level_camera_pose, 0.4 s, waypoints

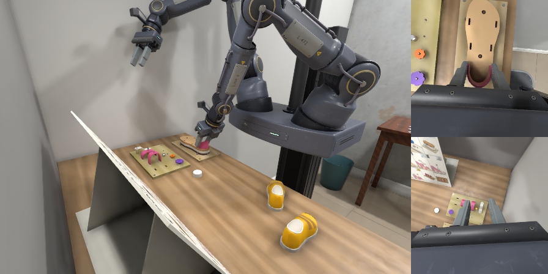R -255 19 805, -31 82 -49, -84 0 54, 35. L -7 339 795, -31 86 39, 79 1 62, 45. Base. Camera 1173, 1 37 93, 100 -2 0
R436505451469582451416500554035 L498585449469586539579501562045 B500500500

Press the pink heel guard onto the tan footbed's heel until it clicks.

R436504451 L498584449469586539579501562035
